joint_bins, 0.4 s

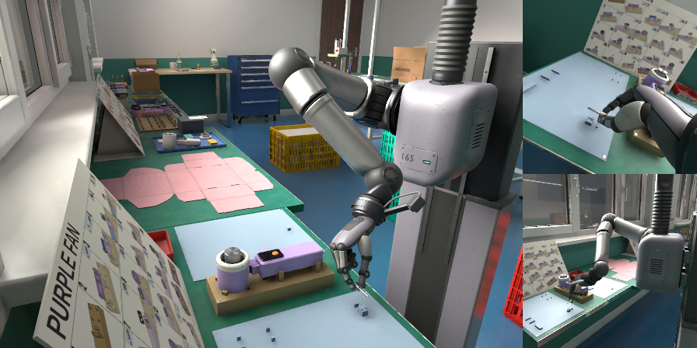R joints 114 13 51 130 40 68 -13, 410 72 51, 17 43 -88, 93 -37 0, 0, tips 13 32 104, 13 50 105, 5 38 54, -9 36 48. Torso joints 663. Base. Camera 878 379 448, -59 -73 -35, -78 63 1

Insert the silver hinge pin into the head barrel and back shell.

159 181 109 140 131 93 87 2 128 128 128 128 128 128 128 128 128 128 128 128 128 128 128 128
